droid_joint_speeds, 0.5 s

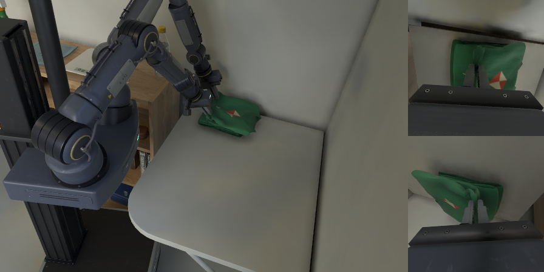R joints -66 81 -12 74 -47 15 25, 405 330 846, 45 35 -82, -89 23 -39, 7. L joints 28 32 -13 115 -50 -4 -92, 426 440 856, 42 10 -90, 89 -22 39, 6. Torso joints 556. Base. Camera 424 -813 1684, -2 76 -65, 99 9 8

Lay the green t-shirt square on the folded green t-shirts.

[-0.04, 0.03, -0.01, -0.04, 0.01, 0.05, 0.02, 0.93, -0.06, 0.03, -0.13, 0.03, 0.03, -0.14, -0.03, 0.93, 0.000, 0.000, 0.000, 0.000]
